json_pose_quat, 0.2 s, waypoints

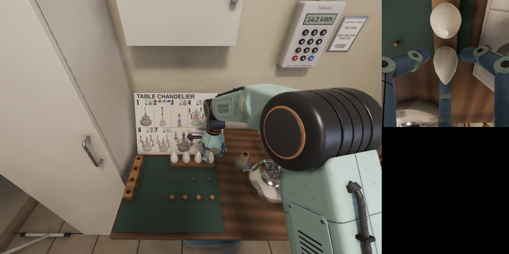R 514 123 72, 0 0 -100, 86 -50 0, 46, tips 0 -31 147, 27 15 146, -27 15 147. Base. Head 0 41. Camera 60 210 636, 75 0 -66, 0 -100 0
{"arm": {"position": [0.514, 0.123, 0.072], "rotation": [0.001, -0.867, -0.499, 0.001], "gripper": 0.046, "thumb": [0.000, -0.031, 0.147], "index": [0.027, 0.015, 0.146], "middle": [-0.027, 0.015, 0.147]}, "base": [0.000, 0.000, 0.000], "head": [0.000, 0.716]}

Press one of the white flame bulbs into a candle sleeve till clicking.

{"arm": {"position": [0.514, 0.123, 0.059], "rotation": [0.000, -0.867, -0.499, -0.001], "index": [0.027, 0.016, 0.147]}}
